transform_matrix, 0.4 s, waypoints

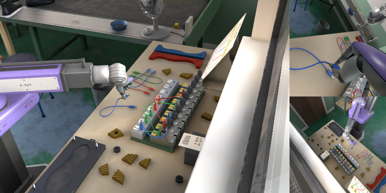R 518 352 88, 12 6 -99, -45 90 0, 0, tips 15 37 121, 16 60 122, 7 32 70, -8 29 64, -17 31 57. Base. Camera 1101 -645 962, -34 71 -61, 92 40 -4
matrix: -0.887 -0.446 0.118 0.518 -0.442 0.895 0.058 0.352 -0.132 -0.001 -0.991 0.088; gripper: 0.000; thumb: 0.015 0.037 0.121; index: 0.016 0.060 0.122; middle: 0.007 0.032 0.070; ring: -0.008 0.029 0.064; little: -0.017 0.031 0.057
base: 0.000 0.000 0.000

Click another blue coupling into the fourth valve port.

matrix: -0.778 -0.627 0.035 0.544 -0.626 0.779 0.030 0.363 -0.046 0.001 -0.999 0.024; thumb: 0.018 0.054 0.114; index: 0.018 0.046 0.118; ring: -0.008 0.029 0.063; little: -0.016 0.031 0.058
